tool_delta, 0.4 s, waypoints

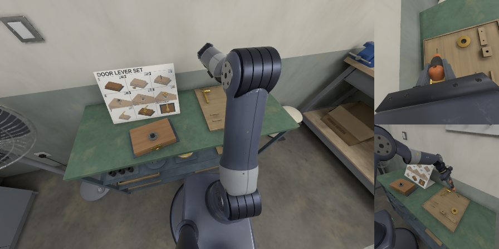R 203 444 644, 52 77 37, 38 19 -91, 31. Camera 1442, 0 82 57, 100 0 0

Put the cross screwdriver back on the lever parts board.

R535480567515511458491
